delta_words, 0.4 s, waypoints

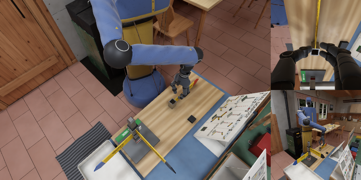R 199 1031 592, -10 98 -15, 69 -4 -72, 23, tips 0 -23 176, 15 22 178, -15 23 178. Base. Camera 1922, -8 85 52, 100 10 0

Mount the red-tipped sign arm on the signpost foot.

R right 6 down 19 away 4 cw 1 tipright 1 close 1t500500500i500500499m500498499 B500500500
